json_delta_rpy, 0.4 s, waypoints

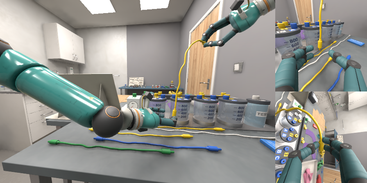R 701 -168 400, 58 69 -43, 46 16 88, 7, tips 0 -12 144, 12 10 146, -12 12 146. L 563 -7 94, 75 -63 -19, -65 -76 -4, 39, tips 0 28 145, 12 -27 146, -12 -27 146. Base. Camera 198 22 241, 96 24 -14, 24 -97 0

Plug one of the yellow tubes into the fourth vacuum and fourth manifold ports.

{"right": {"position": {"x": 0.0, "y": -0.1, "z": 0.0}, "grip": 0.00, "thumb": {"thumb_x": 0.0, "thumb_y": 25.6, "thumb_z": -14.8}, "index": {"index_x": 0.0, "index_y": -20.1, "index_z": -9.7}, "middle": {"middle_x": 0.0, "middle_y": -21.2, "middle_z": -9.8}}, "left": {"position": {"x": 35.7, "y": -17.9, "z": 5.0}, "rotation": {"roll": 1.7, "pitch": -0.4, "yaw": 0.0}, "grip": 0.25, "thumb": {"thumb_x": 0.0, "thumb_y": -4.0, "thumb_z": -0.5}, "index": {"index_x": 0.0, "index_y": 3.0, "index_z": 0.0}, "middle": {"middle_x": 0.0, "middle_y": 3.0, "middle_z": 0.0}}}
